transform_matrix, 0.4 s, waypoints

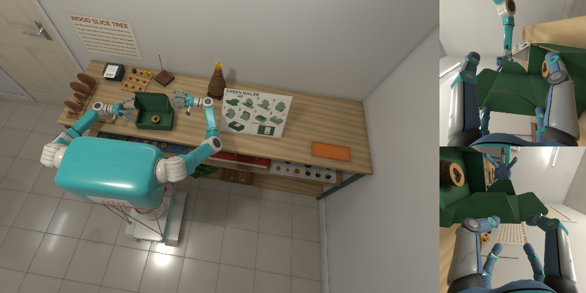R 565 -150 994, 8 100 0, 63 -5 78, 60, tips 0 -36 123, 37 0 123, 0 37 123, -36 0 123. L 477 105 934, 7 -100 4, -71 -8 -70, 126, tips 0 73 123, 73 0 123, 0 -72 123, -73 0 123. Base. Camera -318 -480 2176, 45 1 -90, 12 -99 5
right matrix: -0.775 0.627 0.078 0.565 0.063 -0.046 0.997 -0.150 0.629 0.777 -0.004 0.994; gripper: 0.060; thumb: 0.000 -0.036 0.123; index: 0.037 0.000 0.123; middle: 0.000 0.037 0.123; ring: -0.036 0.000 0.123
left matrix: -0.705 -0.705 0.074 0.477 -0.024 -0.081 -0.996 0.105 0.709 -0.704 0.040 0.934; gripper: 0.126; thumb: 0.000 0.073 0.123; index: 0.073 0.000 0.123; middle: 0.000 -0.072 0.123; ring: -0.073 0.000 0.123
base: 0.000 0.000 0.000

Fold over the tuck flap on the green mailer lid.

right matrix: -0.777 0.626 0.066 0.564 0.053 -0.039 0.998 -0.150 0.627 0.779 -0.003 0.995; ring: -0.037 0.000 0.123
left thumb: 0.000 0.072 0.124; middle: 0.000 -0.073 0.124
